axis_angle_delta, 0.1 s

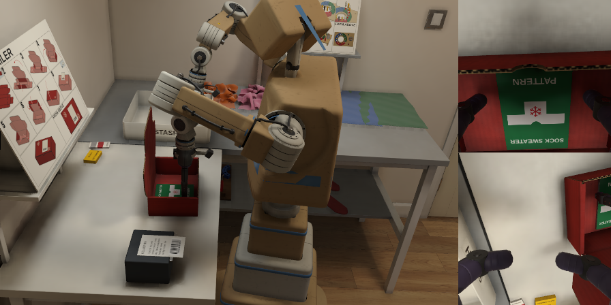R 362 -170 961, 15 17 -97, 0 99 17, 39, tips 0 -28 130, 0 27 131. L 320 40 838, 0 0 -100, -22 98 0, 101, tips 0 59 146, 0 -59 147. Base. Camera 32 1188 1680, 11 -85 -52, -99 -16 6

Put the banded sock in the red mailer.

right position: 0.0 0.0 0.0; rotation: -0.91 -0.41 -0.06 0.1; gripper: 4.0; thumb: 0.0 0.1 0.0; index: 0.0 0.0 0.0
left position: 0.0 0.1 4.6; rotation: 0.74 0.61 0.26 0.2; gripper: 10.1; thumb: 0.0 0.0 0.0; index: 0.0 0.0 0.0
base: 0.0 0.0 0.0
